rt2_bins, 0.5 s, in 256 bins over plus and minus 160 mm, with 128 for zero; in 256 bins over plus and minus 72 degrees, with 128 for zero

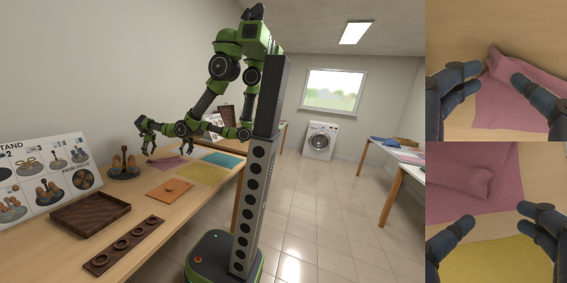R 449 -68 892, 12 -1 -99, -19 -98 -1, 45, tips 0 -32 146, 12 30 147, -12 31 147. L 619 123 895, 1 0 -100, -2 -100 0, 30, tips 0 24 146, 12 -23 147, -12 -23 147. Base. Camera -323 1123 1381, 41 -87 -26, -89 -45 11

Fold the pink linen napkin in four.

0 127 125 124 128 131 128 178 128 131 128 128 125 128 128 125 128 72 134 128 128 128 130 193 128 128 128 128 128 128 128 128 128 128 128 128
